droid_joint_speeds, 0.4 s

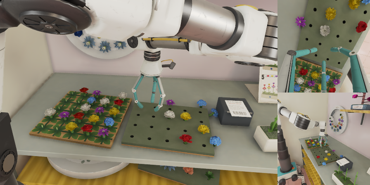R joints 55 61 -78 111 67 -79 -114, 494 -315 96, -1 0 -100, -97 25 1, 56, tips 0 -34 200, 30 18 200, -29 17 199. Torso joints 460. Base. Camera -250 -329 604, 85 7 -52, 9 -100 1

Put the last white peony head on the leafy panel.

[0.02, 0.09, -0.02, -0.32, 0.13, 0.16, -0.38, 0.68, 0.000, 0.000, 0.000, 0.000, 0.000, 0.000, 0.000, 0.000, 0.000, 0.001, 0.000, 0.000, 0.000]
